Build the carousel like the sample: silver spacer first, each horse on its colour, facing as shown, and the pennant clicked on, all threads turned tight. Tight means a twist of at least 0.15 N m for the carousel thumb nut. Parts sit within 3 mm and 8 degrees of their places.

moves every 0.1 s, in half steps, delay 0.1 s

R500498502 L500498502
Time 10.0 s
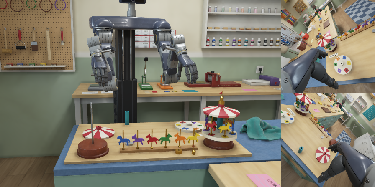C512 R451552579500600500536500407096t515488623i521606624m504606625r487607622l472604602e454564639 L561548582500600500464500593096t515512623i521394624m504394625r487393622l472396602e551555657

B504503496
B513509485
B525518471
B536525459
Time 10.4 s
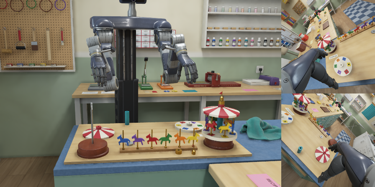C512 R450551578500600500533500406096t515488623i521606624m504606625r487607622l472604602e455564638 L559547578500600500466500594096t515512623i521394624m504394625r487393622l472396602e553555654

B544530451
B548531447
B547531448
R494500504 L494498504 B541528453
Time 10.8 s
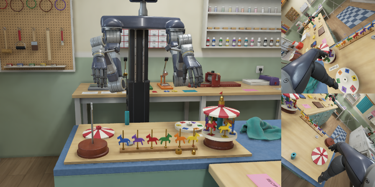C512 R453552569500600500519500402096t515488623i521606624m504606625r487607622l472604602e465564630 L561548552500600500481500598096t515512623i521394624m504394625r487393622l472396602e564555632

B532522462
B522514475
B510506489
hold
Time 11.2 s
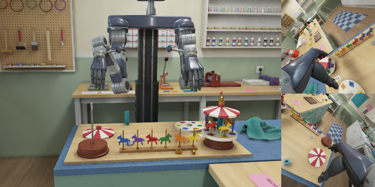C512 R452552564500600500509500400096t515488623i521606624m504606625r487607622l472604602e471564622 L559548536500600500491500600096t515512623i521394624m504394625r487393622l472396602e570555612

hold
hold
hold
hold
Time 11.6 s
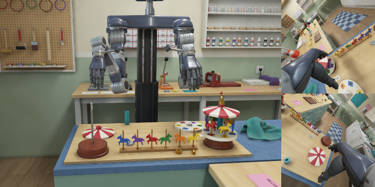C512 R451551566500600500509500400096t515488623i521606624m504606625r487607622l472604602e471564622 L557548538500600500491500600096t515512623i521394624m504394625r487393622l472396602e570555612

hold
hold
hold
hold
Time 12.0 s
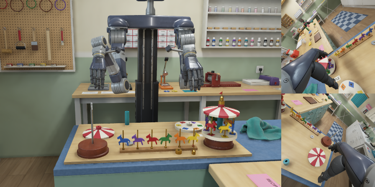C512 R452552564500600500509500400096t515488623i521606624m504606625r487607622l472604602e472564622 L558548537500600500491500600096t515512623i521394624m504394625r487393622l472396602e570555612

hold
R502508500e500508498 L502508500e500506498
R502522500e500522498 L502522500e500522498
R500536502e500536500 L500536502e500536500
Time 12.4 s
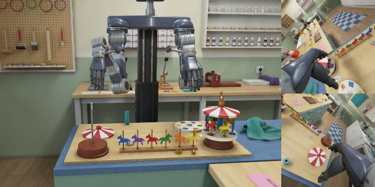C512 R452553565500600500509500400096t515488623i521606624m504606625r487607622l472604602e471565622 L558549537500600500491500600096t515512623i521394624m504394625r487393622l472396602e570555612

R500546504e501544508 L500546504e500544504
R500550504e499546512 L500550504e501546506
R500546502e501544506 L500546502e500544504
R500540502e500540500 L500540502e500540498
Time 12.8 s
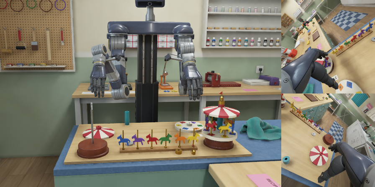C512 R452562565500600500509500400096t515488623i521606624m504606625r487607622l472604602e471574624 L558559537500600500491500600096t515512623i521394624m504394625r487393622l472396602e570565613

R500536502e500538496 L500536502e500538496
R500536502e500538496 L500536502e500538496
R500534502e501538492 L500532502e499536494
R500522502e502530482 L500522502e499530490
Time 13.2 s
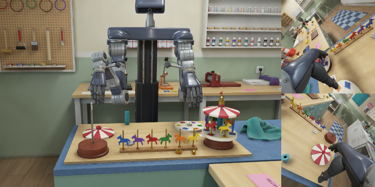C512 R452572565500600500509500400096t515488623i521606624m504606625r487607622l472604602e471583624 L558569537500600500491500600096t515512623i521394624m504394625r487393622l472396602e570574613

hold
hold
hold
hold
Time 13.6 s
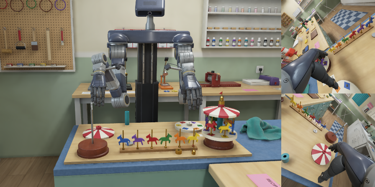C512 R451574565500600500509500400096t515488623i521606624m504606625r487607622l472604602e472587621 L558570537500600500491500600096t515512623i521394624m504394625r487393622l472396602e570577611

hold
hold
Lr500504501
Li501500500m501500500r500524499l501512505
Li502500500m502500500r501557481l505543504
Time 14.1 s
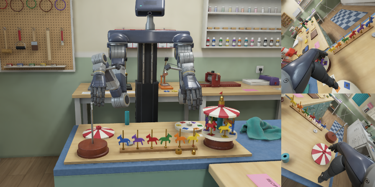C512 R452574565500600500509500400096t515488623i521606624m504606625r487607622l472604602e472587622 L558571537500600500491500600096t515512623i521394624m504394625r487397622l472396603e570577612

Li502500500r502558455l507562480
Lr503535451l505548456
Lr501510470l502520459
Ll500501478
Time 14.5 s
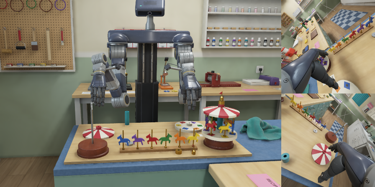C512 R451574565500600500509500400096t515488623i521606624m504606625r487607622l472604602e472587622 L558571537500600500491500600096t515512623i523395624m506394625r490459580l478460583e570577612

Lr500500498l500499493
Lr501500498l500499497
Ri499500500m500490500r500497501 Ll501500498
Ri497500500m500466493r500476499l501488505 Lr500499496l501499499
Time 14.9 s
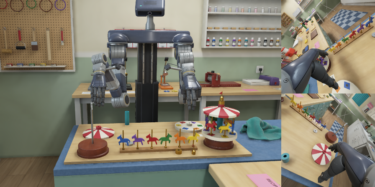C512 R451574565500600500509500400096t515488623i521606624m504606625r487607622l472604602e472587622 L558571537500600500491500600096t515512623i523394624m506394625r490461569l478461561e570577612

Ri495500500m501446471r501442481l505457504
Ri495500500m502453457r502442455l507438480 Lr500500498
Rm501475463r503465451l505452456
Rm501493482l502480459
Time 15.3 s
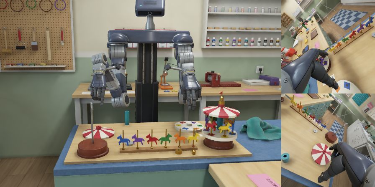C512 R451574565500600500509500400073t515488623i516605624m505547589r489543589l478546594e472587622 L558571537500600500491500600096t515512623i523394624m506394625r490460566l479461560e570577612

Rm501498493l500499478
Rm500500495l500502494
Rm500500496r500501496l501501496
hold
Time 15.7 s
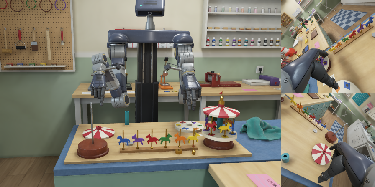C512 R451574565500600500509500400072t515488623i515605624m506544576r490540570l478539562e472587622 L558571537500600500491500600096t515512623i523394624m506394625r490460566l479461560e570577612

Rr500500498
Rr500500499
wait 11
R511508487500506496500t500502501i500494502 L493478493498500504500t500498501i500504501m500502500
R523520468497514492500t500510501i500484500 L484456481499500510500t500490501i500514501m500511500
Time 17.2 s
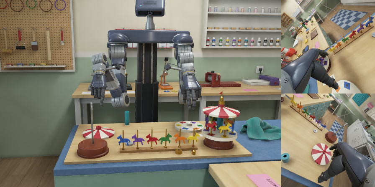C512 R451574565500600500509500400072t515488623i515605624m506544575r490540566l479539559e472587622 L558571537500600500491500600096t515512623i523394624m506394625r490460566l479461560e570577612

R536528451497520490500t500512501i500484498 L475436470499500514500t500489501i500514501m500512500
R540532438497524486500t500513501i500489494 L470422463498500518500t500487501i501511500m500512500
R546534431495528484500i501488483 L466414459498500520500t500488500i501511500m500512500
R548532429495530484500i501489486 L466412457498500520500t500488500i500511500m500512500
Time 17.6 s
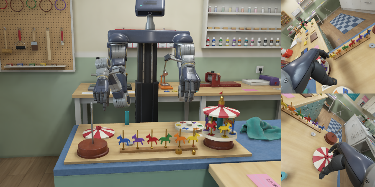C512 R459580554508600498495499400050t515500626i515587622m506544575r490540566l479539559e473588626 L552558530490599499491500600077t515500624i523410626m506406625r490460566l479461560e567569601

R550530429495530484500t500501497i500497492 L466410457498500520500t500489500i500505500m500512500
R549530427492530483500t500505493i500499498 L464410459498500520500t500496500i500504500m500505500
R549530427492530483500t500510485 L466410459496500520500t500497500i500503500m500504500
R549530427495530484500t500510484 L466412457496500520500t500497500
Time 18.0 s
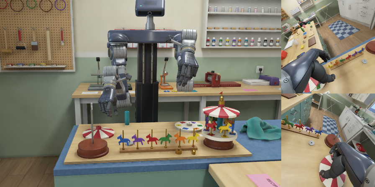C512 R470587537519598492472498404039t516506623i516578609m506544575r490540566l479539559e476587626 L544538520475597499491499600052t515487625i524419626m506420625r490460566l479461560e563553589

R549530427495530484500t500508494i500497499m500500499 L464412457496500520500t500490499i499505499m500506499r500499499l500500499
R550532431495530484500t500512501i502487496m500500497r500500497l500500498 L466412459498498520500t500498500i500501500m501500500r500499500
R546536437495530484500t500500499i500499500m501500500r500500499l500500501 L468418463498498520500i500499500
R541538444495526484500t501506496i501495499m500500499r500500499l500500499 L471426467496500518500
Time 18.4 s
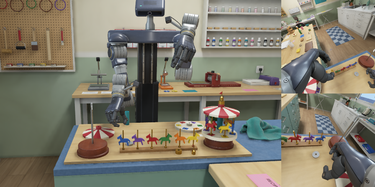C512 R481595521528595484451499413023t516519611i517572607m506544573r490540566l479539559e481585621 L536519510460592497491499600042t515481624i523424625m506424625r491460566l479460559e559535583

R532536457495522488500t501496496i499507502m500500501r500500501l500500501 L478444476497500512500l500500501
R523532470495516492500r500500501 L485460485499500508500
R512530483497510494500t500495499i499506501m500500501 L493480493
R503528494 L500494500498498502500
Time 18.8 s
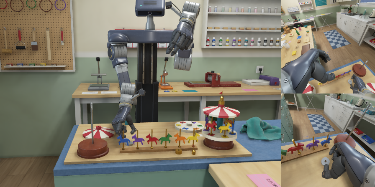C512 R489603510533591476438502422024t517519607i516574608m506544574r490540565l479539559e484583618 L530506504451587496491499600047t515484625i524422625m507422625r490459566l479461560e557522581

R500516500
hold
R500500502
hold
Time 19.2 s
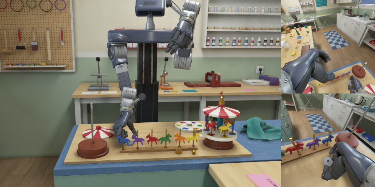C512 R489607509534591475436502423028t516517607i516576608m506544574r490540566l479539559e484583619 L530505503450587495491500600047t515484625i524422625m507422625r490459566l479461560e557522581

hold
hold
R500496504 L500498504
hold
hold
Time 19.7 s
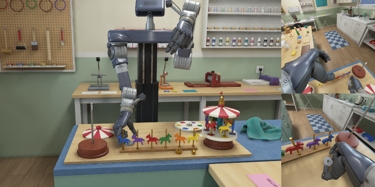C512 R489607509534591475436502423028t516517607i516576608m506544574r490540566l479539559e484583619 L530505503450587495491500600047t515484625i524422625m507422625r490459566l479461560e557522581

L500498504
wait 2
R500510502
R500520502
R498522502
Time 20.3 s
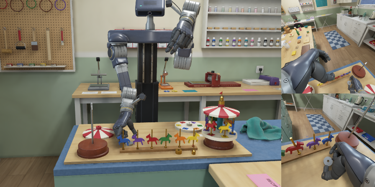C512 R489608509534591475436502423028t516517607i516576608m506544574r490540566l479539559e484583619 L530505504450587495491500600047t515484625i524422625m507422625r490459566l479461560e557522581

R498518502498502500500
R500510502
hold
hold
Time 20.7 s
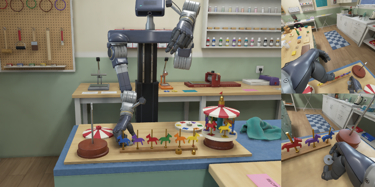C512 R489611509533590474436502423027t516517607i516576607m506544574r490540566l479539559e484584620 L530505504450587495491500600047t515484625i524422625m507422625r490459566l479461560e557522581

hold
Rt500505500i500495501
hold
hold
Rt501502500i501495500
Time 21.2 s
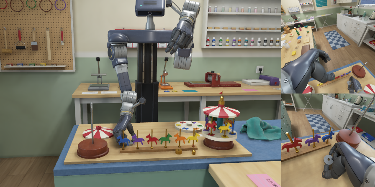C512 R489611509533591474436501423021t516521607i517572608m506544574r490540566l479539559e484584620 L530505504450587495491500600047t515484625i524422625m507422625r490459566l479461560e557522581

Ri501495500
Ri501495500
Rt499499499i500499499
Rt499502499i500498499m500500497r500500497l500500498
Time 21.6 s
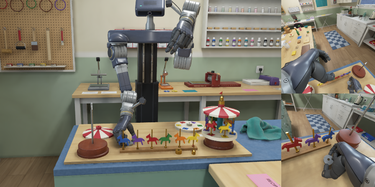C512 R489612509533591474436502423019t517522607i518568608m506544574r490540566l479539559e484584620 L530505504450587495491500600047t515484625i524422625m507422625r490459566l479461560e557522581

R500496502i500498499l501500497
R500486502t500503500i500497500m500500497r500500497
R498474502m500500497r500500497l501501497 L500498504
R498460502500498500500t500501499m500500497
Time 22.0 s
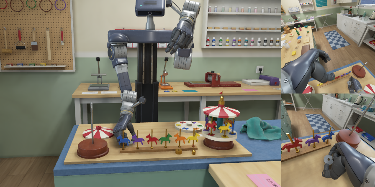C512 R489611509533591474436502423018t517523607i517569607m506544571r490540563l479539557e484584620 L530505503450587495491500600047t515484625i524422625m507422625r490459566l479461560e557522581

R492444505500494500500m500500497r500501498l500501498
R483426508500488500500t500502499i501496499m500500499
R475414508500482500500t500503500m500500499
R468410505500478500500i500498501m500500507r500499506l500499505e506478457
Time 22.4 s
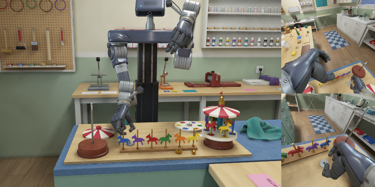C512 R486597510535591476441502419014t517524606i518565607m506544568r490541560l479540554e484583617 L530505504450587495491500600047t515484625i524422625m507422625r490459566l479461560e557522581

R476442502500486500500t501504501i500496501
Rt501504501i500496501
Rt501504500i501495500
R500498502t500504500i501495500
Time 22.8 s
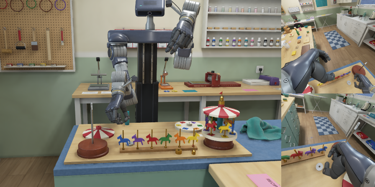C512 R483587510537591479448502415009t517528607i518561608m506543574r491540566l479539559e485580611 L530505504450587495491500600047t515484625i524422625m507422625r490459566l479461560e557522581

Rt500504500i501495500
Rt500504500i500495500
Rt500504500i500495500
Rt500504500
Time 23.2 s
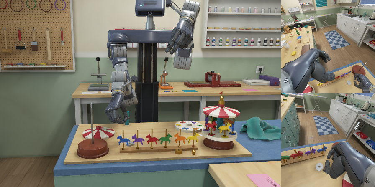C512 R482587510537591479448502415000t518534607i519554608m506544574r491540566l479539559e485580611 L530505504450587495491500600047t515484625i524422625m507422625r490459566l479461560e557522581

hold
R504504502t500495499i499511499
R510518501500504500500t499486500i498519499
R518536498500510500500t498482501i497522499
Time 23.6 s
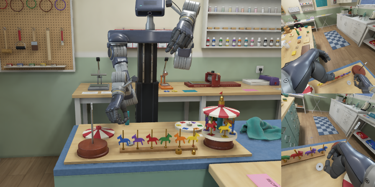C512 R483588510537591479447502415002t518534606i518558608m506544574r491540566l479539559e485580611 L530505504450587495491500600047t515484625i524422625m507422625r490459566l479461560e557522581

R526550498500514500500t498486502i498514500
R528554497500516500500t499493500
R526556498500514500500
R518550496498508500500t500500499
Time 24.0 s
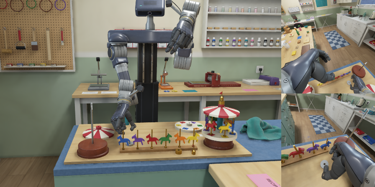C512 R488599509535591476439502421027t516517608i516576608m506544574r491540566l479539559e486582616 L530505504450587495491500600047t515484625i524422625m507422625r490459566l479461560e557522581

R508538499498504500500
R502524502
R500510502
hold
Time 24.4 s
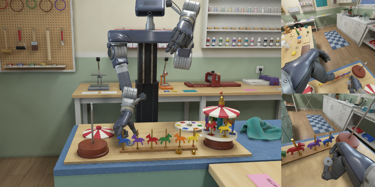C512 R490607509534591474436502423027t516518607i516576608m506544574r491540566l479539559e485583618 L530505504450587495491500600047t515484625i524422625m507422625r490459566l479461560e557522581

hold
R500510502
R500522502
R498524502
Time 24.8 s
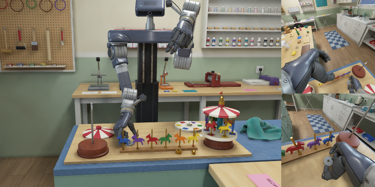C512 R490608509534591474436502423027t516518607i516576608m506544574r491540566l479539559e485583619 L530505504450587495491500600047t515484625i524422625m507422625r490459566l479461560e557522581

R498518502
R500508502
hold
hold
R500502504502500500500t501504500i501496501
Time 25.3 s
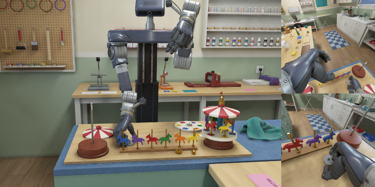C512 R490611508534590474436502423027t516518607i516576607m506544574r491540566l479539559e484584620 L530505504450587495491500600047t515484625i524422625m507422625r490459566l479461560e557522581

Rt501505500
Ri500495500
Ri500495500
Ri500495500
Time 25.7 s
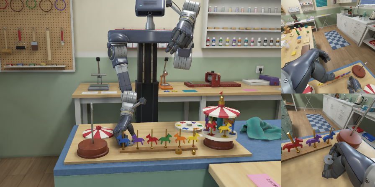C512 R490612509534591474436502423020t517522607i517572607m506544574r491540566l479539559e484584619 L530505504450587495491500600047t515484625i524422625m507422625r490459566l479461560e557522581

Rt500501500i500500501
Rt499499499i500499500m500500499
Rt500502499i501497499m500500497r500500498l500500498
Rr500500497
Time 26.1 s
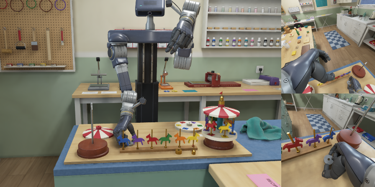C512 R490612509534591475436502423020t516522606i517570607m506544574r491540566l479539559e484584619 L530505504450587495491500600047t515484625i524422625m507422625r490459566l479461560e557522581

Rt501504499i501495499m500500497l501500497
Rt500504499i500495499m500500497r500500497
Rm500500497r500500497l501501498
Rm500500497l500500498
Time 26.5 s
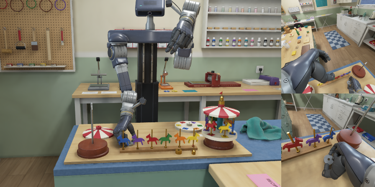C512 R490612509534591475436502423018t517523606i517569607m506544570r491540562l479539556e484584619 L530505504450587495491500600047t515484625i524422625m507422625r490459566l479461560e557522581

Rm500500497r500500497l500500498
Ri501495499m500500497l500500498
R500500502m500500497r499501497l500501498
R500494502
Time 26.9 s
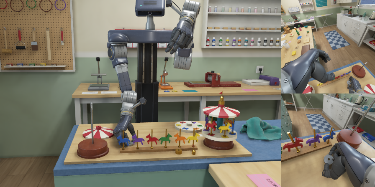C512 R490612509534591475436502423017t517524606i517569607m506544566r491540559l479540553e484584619 L530505504450587495491500600047t515484625i524422625m507422625r490459566l479461560e557522581

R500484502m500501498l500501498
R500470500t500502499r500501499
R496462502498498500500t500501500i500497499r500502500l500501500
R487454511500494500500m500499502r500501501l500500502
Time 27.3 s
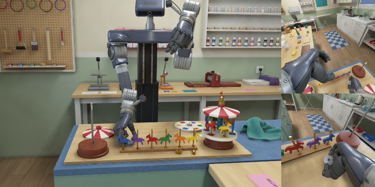C512 R490609509534591475436502423017t517524606i517568608m506545564r490541557l479541551e485583619 L530505503450587495491500600047t515484625i524422625m507422625r490459566l479461560e557522581

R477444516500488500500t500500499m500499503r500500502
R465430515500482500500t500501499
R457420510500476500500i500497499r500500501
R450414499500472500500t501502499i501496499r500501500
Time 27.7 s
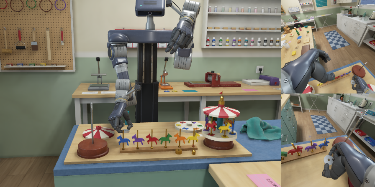C512 R485597511536591478443502418017t517524607i517568608m506544566r490541559l478541553e484583617 L530505504450587495491500600047t515484625i524422625m507422625r490459566l479461560e557522581

R447416489500470500500t501503499m500501499r500501499l500500499
R446418483500468500500i501495498m500501498r500501498
R446418481500468500500m500501498r500501498l500501498
R446418479500468500500m500500498
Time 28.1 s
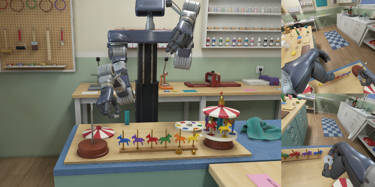C512 R472576509541591488466502406017t518524607i517568608m506545565r490542558l478541552e481576603 L530505504450587495491500600047t515484625i524422625m507422625r490459566l479461560e557522581

R446418479500468500500t499503498r500501499
R447426471498468500500
R450434460498468500500
R457448452500472500500
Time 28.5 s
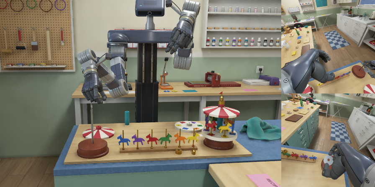C512 R460560503542591498490502401017t517524607i517568608m506545563r490543557l478542551e472561586 L530505504450587495491500600047t515484625i524422625m507422625r490459566l479461560e557522581

R465462451500476500500
R476478462498482500500
R486490475498488500500
R495506488498494500500
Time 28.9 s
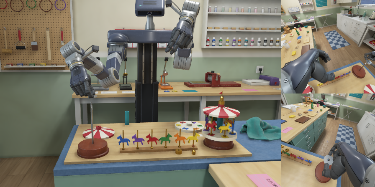C512 R453553493542590505507502400017t517524607i517568608m506545563r490543557l478542551e460545576 L530505503450587495491500600047t515484625i524422625m507422625r490459566l479461560e557522581

R500516496t500502499i501496499
R502514500500500502500t500500499i500498499m500500501r500499500l501499501
Rm500500502r500499502l501499502
Rm500499503r500499503
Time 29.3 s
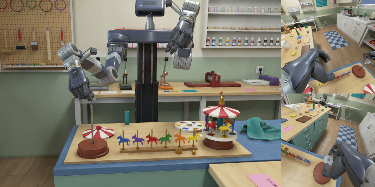C512 R452556492542591506509502400017t517524607i517568608m506545564r490543557l478541552e458543576 L530505504450587495491500600047t515484625i524422625m507422625r490459566l479461560e557522581

Rm500499503l500499502
hold
hold
R504498504
R505498506
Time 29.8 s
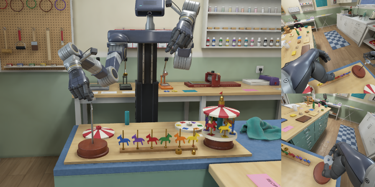C512 R452556492542591506509502400017t517523607i517568607m506544567r490542560l478540554e458543576 L530505504450587495491500600047t515484625i524422625m507422625r490459566l479461560e557522581

hold
hold
hold
R502498502502500502500
R502500500509500505500
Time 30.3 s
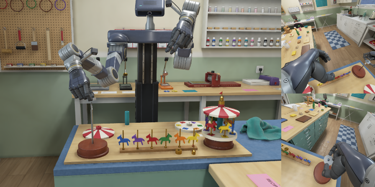C512 R453556492542591506509503400017t517523607i517568607m506544567r490542560l478540554e459543576 L530505504450587495491500600047t515484625i524422625m507422625r490459566l479461560e557522581

R502502500515500507500
R502502502517500508500
R502504502513500507500
R502506502504500504500
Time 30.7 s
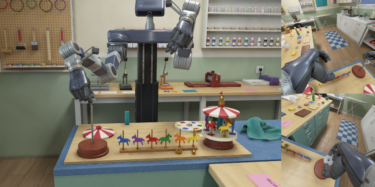C512 R453557492537592516509514401017t517523607i517568607m506544567r490542560l478540554e457539574 L530505504450587495491500600047t515484625i524422625m507422625r490459566l479461560e557522581

R500508504
R502510504
R502510504
R502510504t500502499i501497499m500500501r500499501l501500501
